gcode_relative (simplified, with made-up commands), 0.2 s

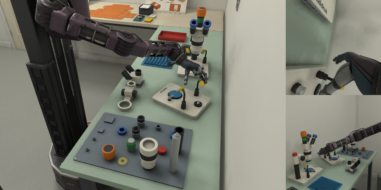R 656 25 68, 34 -72 -60, 90 44 -2, 81, tips 13 -9 104, 20 88 104, 5 88 105, -8 34 56, -17 33 50. Base. Camera 672 -918 651, -23 78 -59, 96 28 0

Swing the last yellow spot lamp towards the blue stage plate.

G91 G1 X2.0 Y-3.2 Z1.9 A3.9 B1.2 C-0.7 S59.6
M100 (thumb) 0.4 7.3 0.1
M100 (index) 0.0 -7.5 0.1
M100 (middle) -0.1 -6.8 -0.2
